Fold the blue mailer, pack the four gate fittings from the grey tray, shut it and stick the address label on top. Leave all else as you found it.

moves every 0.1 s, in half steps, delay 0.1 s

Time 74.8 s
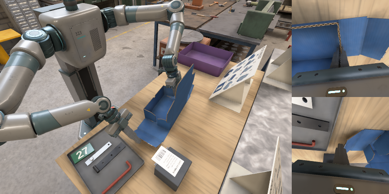C544 R490662340558579482551481584000e379590311 L551667417529594484549500587002e544560501

R532496552528500482500
R527486546526498484500
R525478543524498486500
R522466541522498487500
R523456543522498485500
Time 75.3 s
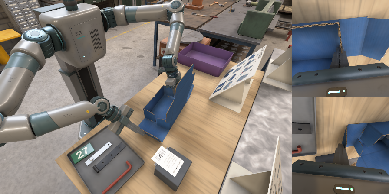C544 R495659349566575497549460578000e377593312 L551667417529594484549500587002e544560500

R520454539522498483500
R514466528520498485530
R512478523520498487500
R513488522518498487540
R519496532518498487536 L497512505
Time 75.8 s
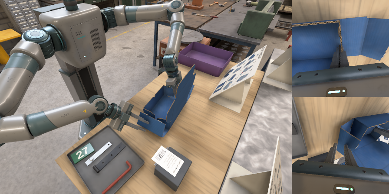C544 R499652355573568508543445571039e375593312 L551667417527595484549500587002e544560501

R526502541518500487540e515528504
R532504554515500492521
R538504563509500495500
R546500576509498495500
R549502586511498492492
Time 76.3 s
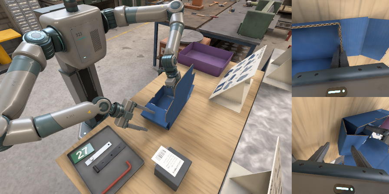C544 R505652364578561514539435565085e378598313 L551667417530594483550500587002e543561501

R544506576500500500500
R533512560485500510490e592514518
R522512535474500516500e589490513
R511512517470500517500
R503510506472500516500
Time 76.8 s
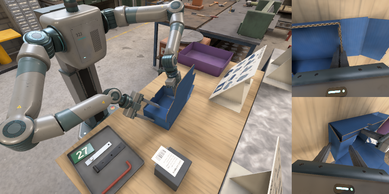C544 R512654376576564512541439568068e393604316 L551667417529594483550500587002e543561501

R500510502474500516490
R500508500476502516492
R500506502476502516500
R498508500476500516500
R498508500476500516491
